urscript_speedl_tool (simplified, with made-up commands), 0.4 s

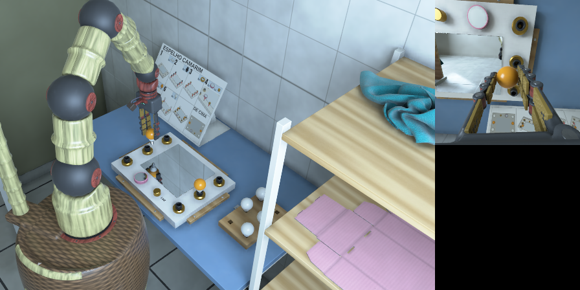R -205 1156 1378, 1 100 0, -76 1 66, 42. Base. Camera 1307, 3 66 75, 100 -5 0

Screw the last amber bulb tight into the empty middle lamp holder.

speedl(in_tool([0.009, 0.056, 0.043, 0.00, -0.01, -0.26]), a=5)
rq_move(178)
set_base([0.000, 0.000, 0.000])
